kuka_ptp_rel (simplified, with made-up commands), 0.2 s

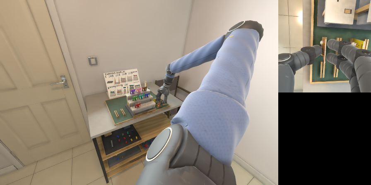R joints 31 121 -70 98 -40 27 119, 319 -948 68, 20 7 -98, 81 -57 13, 9, tips 0 -17 176, 15 14 178, -15 15 178. Torso joints 609. Base. Head -62 28. Camera 94 -91 652, 41 -77 -48, -88 -47 0

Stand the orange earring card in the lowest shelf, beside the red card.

PTP_REL {A1 0.00, A2 -0.05, A3 -0.02, A4 -0.05, A5 0.01, A6 -0.01, A7 -0.02}
GRIP(0.8)
SET_thumb({thumb_x 0.0, thumb_y 3.3, thumb_z 0.1})
SET_index({index_x 0.0, index_y -6.1, index_z -1.0})
SET_middle({middle_x 0.0, middle_y -3.4, middle_z 0.0})
